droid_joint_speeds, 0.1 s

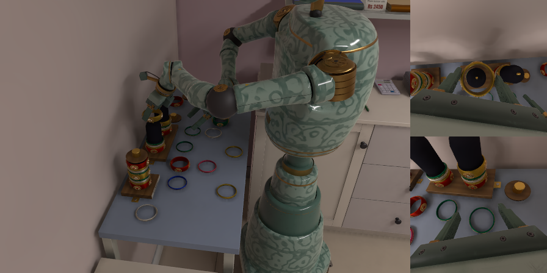R joints 58 48 -104 122 19 -80 -62, 423 -172 56, 73 10 -68, 13 -99 0, 85. L joints 84 8 -91 75 82 -74 -115, 576 -43 186, 44 -23 -87, -48 -88 -1, 74. Torso joints 445. Base. Camera 452 1112 896, -5 -81 -58, -100 7 0

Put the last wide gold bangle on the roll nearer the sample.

[-0.03, -0.01, -0.01, -0.02, -0.04, 0.01, 0.01, 0.23, -0.04, -0.01, -0.01, -0.03, -0.04, 0.04, -0.02, 0.41, 0.000, 0.000, 0.000, 0.00]
